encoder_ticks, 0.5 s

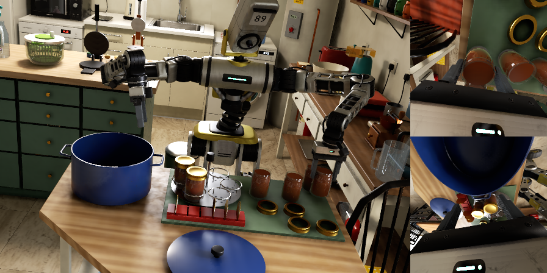R joints 78 65 -53 98 94 -101 -60, 458 -329 251, 18 21 -96, -98 -2 -19, 86. L joints 112 60 -122 99 -81 76 36, 447 324 116, 0 0 -100, 0 -100 0, 67. Torso joints 447. Base. Camera 1859 -167 817, -92 4 -39, -1 99 12
2934,2792,1450,3162,3112,894,1364,86,3321,2727,662,3179,1126,2912,2455,67,447,0,0,2048

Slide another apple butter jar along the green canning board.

2934,2793,1450,3163,3113,894,1364,86,3424,2721,692,3189,1191,3020,2466,59,447,0,0,2048
